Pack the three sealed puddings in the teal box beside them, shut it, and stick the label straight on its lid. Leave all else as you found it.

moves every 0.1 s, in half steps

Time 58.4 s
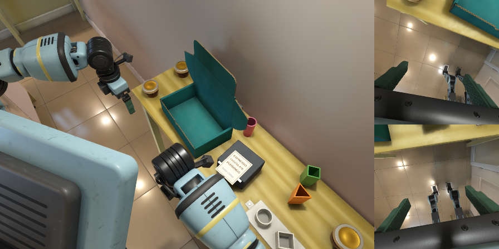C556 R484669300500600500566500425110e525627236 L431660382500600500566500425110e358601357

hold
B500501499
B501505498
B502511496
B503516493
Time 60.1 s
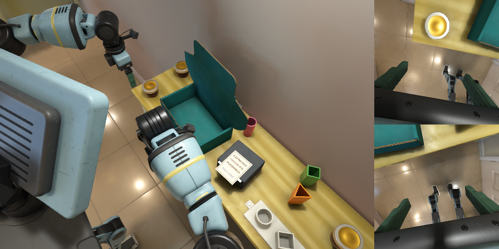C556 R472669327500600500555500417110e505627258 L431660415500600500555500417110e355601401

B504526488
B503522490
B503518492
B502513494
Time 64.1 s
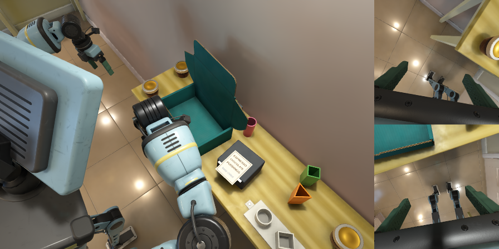C556 R469669334500600500552500415110e499626265 L396678442521598495579480442110e315635413

L536526480496508496500e518540516
L540518479499510496500e521532516
L543516476500510497500
L545512475501510499500
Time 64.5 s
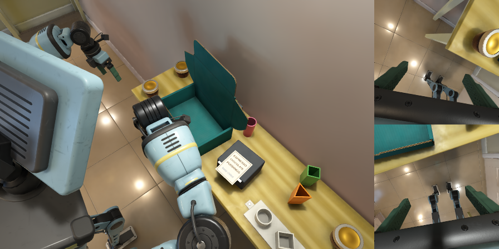C556 R469669334500600500552500415110e499627265 L405683437524597492574477437110e321643416

L546508476504512499500e533522518
L546502476504512499500
L543500476504512499500
L542498478507512499500e536508516
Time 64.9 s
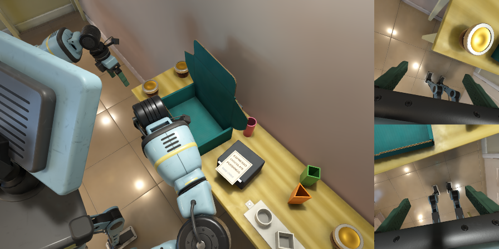C556 R469669334500600500552500415110e499626265 L415684432523597493568478430110e329648420

L542492480508512500500e532482514
L542486478510514499500e533476513
L540486479511514500500e535482511
L535490482510510502500e535486511
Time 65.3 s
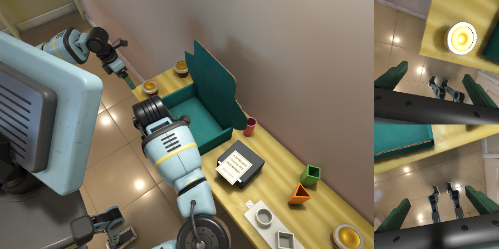C556 R469669334500600500552500415110e499626265 L423682427523597497560484422110e336645422

L530488486510508502500e529484508
L525486488511508500500e524488505
L522486488511508500500e524488505
L520488489510508502500e521484505
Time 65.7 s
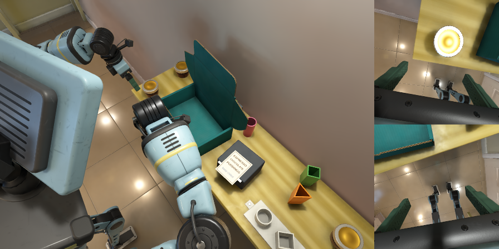C556 R469669334500600500552500415110e499626265 L429679425522597504556491417110e342642424

L519488491508506500500e520482504
L516486494508506500500e517484503
L512488495507504502500e515488502
Re499500501 L509492495507504502500e511488500
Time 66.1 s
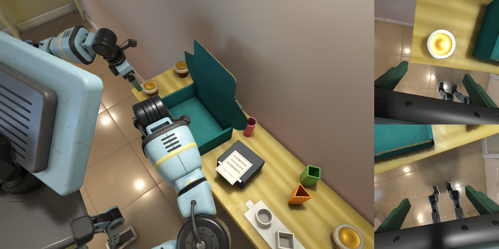C556 R469669334500600500552500415110e499626265 L432677423521597508552496415110e346639424

L507494496506504500500e508490500
L506494497503502500500e506494500
L504494499503500500500e507490499
L503498500
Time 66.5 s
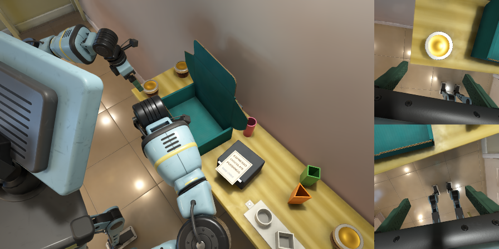C556 R469669334500600500552500415110e499626265 L434675422521597512551500414110e348637424

hold
hold
hold
L510510505500502500482
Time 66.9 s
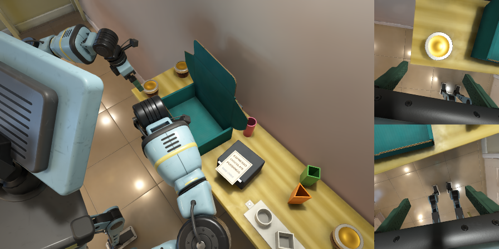C556 R469669334500600500552500415110e499626265 L434675422521597512551500414110e348636424

L522520512
L536534521
L543542526
L539536521
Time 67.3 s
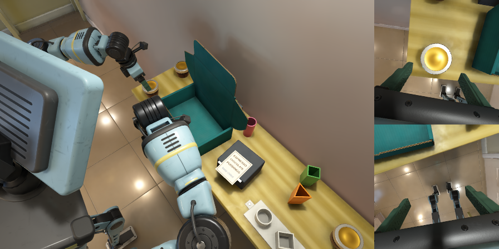C556 R469669334500600500552500415110e499626265 L442683427521597512550500413092e354638425

L528524515
L512512508
hold
hold
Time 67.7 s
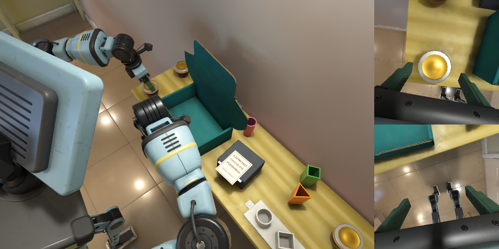C556 R469669334500600500552500415110e499626265 L445685428521597512550500413092e357639425

R522502488500502497482 L501518504
R548504475503502494500 L505540509
R572506460505504493500 L508552509
R588506451505506490500 L511552506
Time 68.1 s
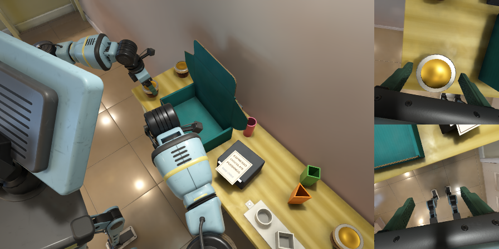C556 R481670328505600502550499413092e502627257 L446694430521597512550500414092e358641425

R596508447503506489500 L510542505
R596508447503506489500 L506530503500500500476
R595506450505506487500 L503516503
R595506450505506487500
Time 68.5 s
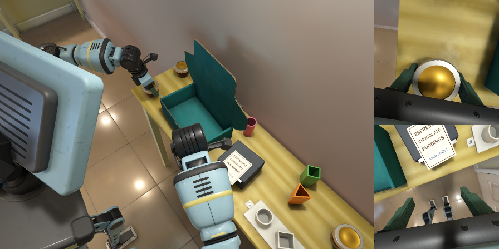C556 R502671317514599505546498411092e505630241 L447699431521597512550500414074e359644425

R596508447505506487500e503504432
R597508449505506487500 L500498500
R597504449503506489500 L501482499
R596506447505506490500 L507464493e510482499
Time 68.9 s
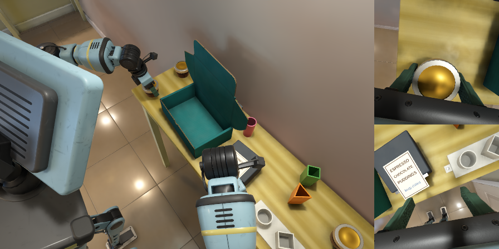C556 R523673305522597508542498409092e506632227 L447697431521597512550500414074e359643425

R596506447506506489500 L525446480e528474498
R596508447505506487500 L542436466e541472497
R596510447503506489500 L551436458
R596504447505506487500 L557434456
